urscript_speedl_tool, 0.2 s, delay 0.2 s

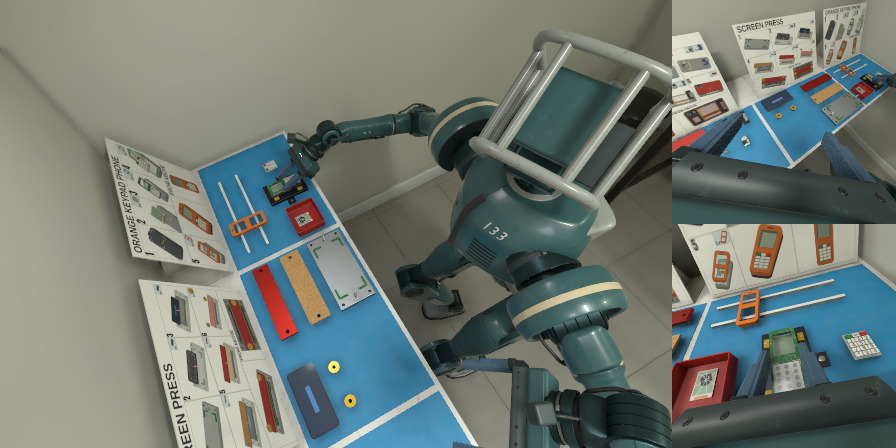R -253 945 723, -74 56 -37, -46 0 89, 40. L 141 657 56, -77 62 18, 28 8 96, 110. Base. Camera 988, -8 86 51, 100 9 0

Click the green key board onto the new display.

speedl(in_tool([-0.009, 0.001, 0.007, 0.00, 0.00, 0.00]), a=5) # right
rq_move(191) # right
speedl(in_tool([0.000, 0.000, 0.000, 0.00, 0.00, 0.00]), a=5) # left
rq_move(0) # left
set_base([0.000, 0.000, 0.00])
